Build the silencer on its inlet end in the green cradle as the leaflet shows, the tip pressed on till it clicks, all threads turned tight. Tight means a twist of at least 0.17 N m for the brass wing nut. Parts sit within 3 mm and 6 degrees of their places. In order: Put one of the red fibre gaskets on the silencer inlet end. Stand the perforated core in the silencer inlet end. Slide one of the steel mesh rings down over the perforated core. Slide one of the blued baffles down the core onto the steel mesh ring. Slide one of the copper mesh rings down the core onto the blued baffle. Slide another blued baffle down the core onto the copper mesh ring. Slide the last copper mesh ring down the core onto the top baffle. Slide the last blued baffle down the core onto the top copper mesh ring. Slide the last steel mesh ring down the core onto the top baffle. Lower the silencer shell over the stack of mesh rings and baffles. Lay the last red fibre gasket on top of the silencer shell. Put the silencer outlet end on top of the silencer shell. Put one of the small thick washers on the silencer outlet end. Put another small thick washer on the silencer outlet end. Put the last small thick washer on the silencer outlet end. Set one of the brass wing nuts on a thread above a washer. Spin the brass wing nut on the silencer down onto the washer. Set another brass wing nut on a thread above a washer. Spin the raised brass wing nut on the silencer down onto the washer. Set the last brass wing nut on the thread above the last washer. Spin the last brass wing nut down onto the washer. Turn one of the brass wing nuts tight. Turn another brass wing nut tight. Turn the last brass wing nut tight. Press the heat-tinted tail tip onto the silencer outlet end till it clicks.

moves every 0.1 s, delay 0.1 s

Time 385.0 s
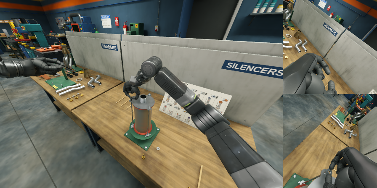C534 R486583363499600499418500558005t518532607i518560608m506545565r490542557l478541552e565575317 L410540367585534539541500409007t518469607i518437608m507456574r490460566l478461559e381585275 E495531

R502504499
R501504499
R501504499
R501504499
hold
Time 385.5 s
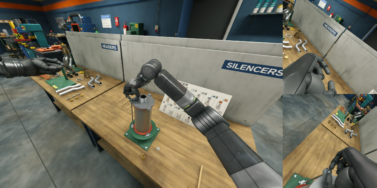C534 R486586363499600499418500558005t518532607i518560608m506545565r490542557l478541552e565577316 L410540367585534539541500409007t518469607i518437608m507456574r490460566l478461559e381585275 E495531

R502501499
R501499499
hold
hold
hold
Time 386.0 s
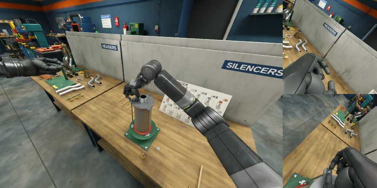C534 R486587363499600499418500558005t518532607i518560608m506545565r490542557l478541552e565577316 L410540367585534539542500409007t518469607i518437608m507456574r490460566l478461559e381585275 E495531

hold
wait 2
R502500499
R502501499
hold
hold
